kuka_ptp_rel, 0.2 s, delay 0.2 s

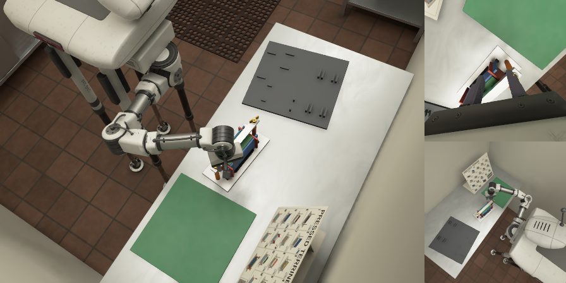R joints 84 102 -75 111 107 -99 -108, 631 -199 152, -1 0 -100, -67 -74 0, 46. Torso joints 626. Base. Camera 964 -615 1416, -30 33 -89, 85 53 -9

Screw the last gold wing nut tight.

PTP_REL {A1 2.27, A2 -0.08, A3 0.61, A4 3.42, A5 0.54, A6 -0.05, A7 -1.75}
GRIP(45.8)
SET_torso({t1 1.5})
